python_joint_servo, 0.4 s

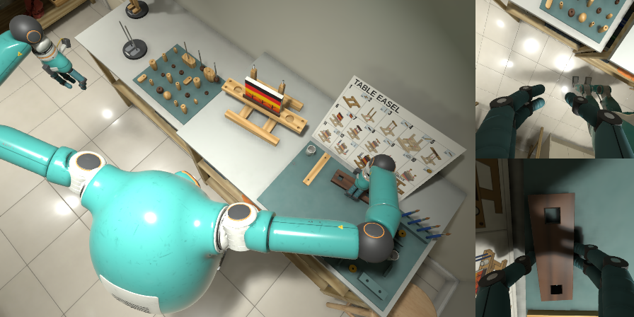R joints 78 109 -84 90 -71 62 13, 391 -590 26, -1 0 -100, -96 27 1, 50, tips 0 -34 145, 12 33 147, -12 33 147. L joints 81 121 -37 110 -59 104 -67, 341 441 302, 0 0 -100, 0 -100 0, 30, tips 0 25 146, 12 -23 147, -12 -23 147. Torso joints 417. Base. Camera -25 -278 1102, 33 13 -93, 32 -95 -2
right.servo_j([1.361, 1.895, -1.473, 1.579, -1.247, 1.090, 0.222])
right.gripper.move(0.050)
right.move_thumb(0.000, -0.034, 0.145)
right.move_index(0.012, 0.033, 0.147)
right.move_middle(-0.012, 0.033, 0.147)
left.servo_j([1.420, 2.107, -0.643, 1.925, -1.030, 1.815, -1.162])
left.gripper.move(0.030)
left.move_thumb(0.000, 0.025, 0.146)
left.move_index(0.012, -0.023, 0.147)
left.move_middle(-0.012, -0.023, 0.147)
torso.move(0.417)
base.move(0.000, 0.000, 0.000)

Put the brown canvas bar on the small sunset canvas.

right.servo_j([1.391, 1.918, -1.431, 1.602, -1.245, 1.153, 0.243])
right.gripper.move(0.035)
right.move_thumb(0.000, -0.012, 0.139)
right.move_index(0.012, 0.015, 0.143)
right.move_middle(-0.012, 0.015, 0.143)
